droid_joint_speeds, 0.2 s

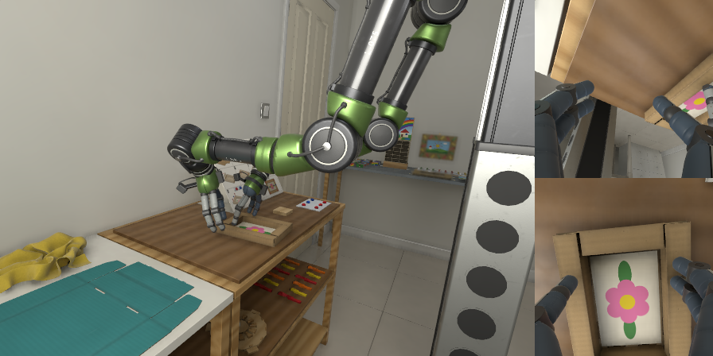R joints -19 10 71 41 -64 82, 548 1 840, 27 4 -96, 14 -99 0, 105, tips 0 -62 145, 12 61 146, -12 60 147. L joints 9 8 83 43 -90 118, 487 195 894, -26 -16 -95, 51 -86 0, 66, tips 0 42 146, 12 -41 147, -12 -41 147. Torso joints 764. Base. Camera -34 796 1195, 52 -83 -22, -84 -54 6

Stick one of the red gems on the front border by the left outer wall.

[0.02, -0.06, 0.30, -0.08, -0.17, 0.19, 0.31, 0.000, 0.057, 0.000, 0.000, -0.063, 0.000, 0.000, -0.058, 0.000, 0.00, 0.00, 0.00, 0.00, 0.00, 0.00, 0.48, 0.000, 0.000, 0.000, 0.000, 0.000, 0.000, 0.000, 0.000, 0.000, 0.000, 0.000, 0.000, 0.00]
